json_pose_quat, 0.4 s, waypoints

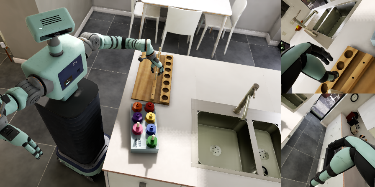R 313 -465 503, 0 0 -100, 100 0 0, 81, tips 13 -10 103, 18 89 104, 3 90 105. L 438 369 192, 0 -1 -100, -100 -8 0, 27, tips 13 -19 104, 20 -59 105, 6 -59 105. Base. Camera 728 -578 1160, -24 59 -77, 89 46 8
{"right": {"position": [0.313, -0.465, 0.503], "rotation": [0.000, 0.707, 0.708, 0.002], "gripper": 0.081, "thumb": [0.013, -0.010, 0.103], "index": [0.018, 0.089, 0.104], "middle": [0.003, 0.090, 0.105]}, "left": {"position": [0.438, 0.369, 0.192], "rotation": [0.002, 0.734, -0.679, 0.005], "gripper": 0.027, "thumb": [0.013, -0.019, 0.104], "index": [0.020, -0.059, 0.105], "middle": [0.006, -0.059, 0.105]}, "base": [0.000, 0.000, 0.000]}

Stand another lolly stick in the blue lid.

{"right": {"position": [0.313, -0.466, 0.503], "rotation": [-0.001, 0.707, 0.707, 0.000]}, "left": {"position": [0.422, 0.440, 0.166], "rotation": [0.000, 0.758, -0.652, 0.001], "middle": [0.005, -0.059, 0.105]}}
